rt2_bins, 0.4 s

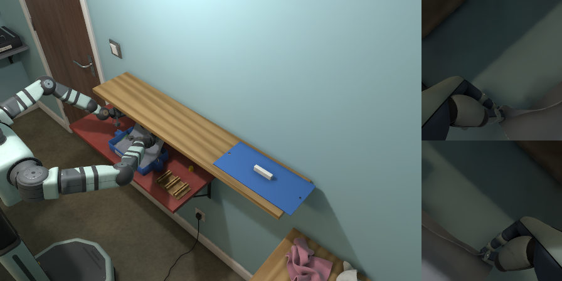R 706 -84 925, 46 24 -86, 87 8 48, 0, tips 9 37 104, 15 41 105, 5 38 53, -9 36 47. L 713 124 927, 48 -20 -85, -87 -2 -49, 0, tips 12 -35 106, 14 -42 105, 5 -38 53, -8 -36 47. Base. Camera -33 -1161 2116, 52 50 -69, 70 -71 1

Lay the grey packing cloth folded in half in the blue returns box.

0 113 124 125 128 132 128 255 128 128 128 128 128 128 128 128 128 128 128 128 108 124 126 128 132 128 254 128 128 128 128 128 128 128 128 128 128 128 128 128 128 128
